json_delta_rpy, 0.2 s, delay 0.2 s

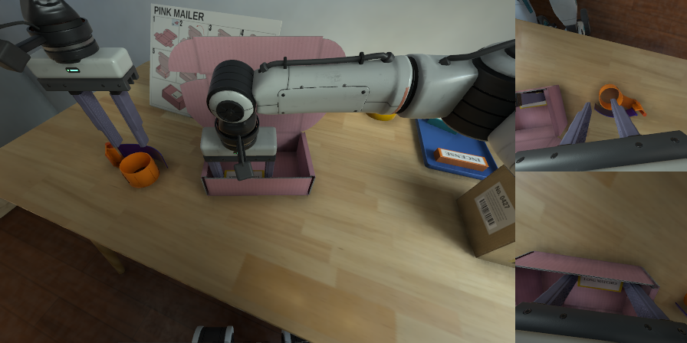R 458 33 27, 21 0 -98, -1 100 0, 98. L 476 265 136, 0 0 -100, 0 100 0, 44. Base. Head 0 50. Camera 147 0 425, 64 0 -77, 0 -100 0

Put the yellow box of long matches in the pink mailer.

{"right": {"position": {"x": 0.4, "y": -0.4, "z": -0.1}, "grip": 0.88}}
